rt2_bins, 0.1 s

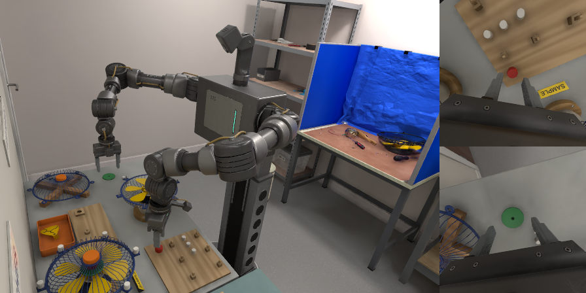R 474 -358 54, 0 0 -100, -99 12 0, 76. L 524 179 61, 0 0 -100, 73 68 0, 40. Base. Camera 927 823 768, -63 -65 -42, -75 66 11

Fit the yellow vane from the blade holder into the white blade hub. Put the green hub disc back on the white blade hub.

0 128 128 125 128 128 128 78 128 128 127 128 128 137 162 128 128 128
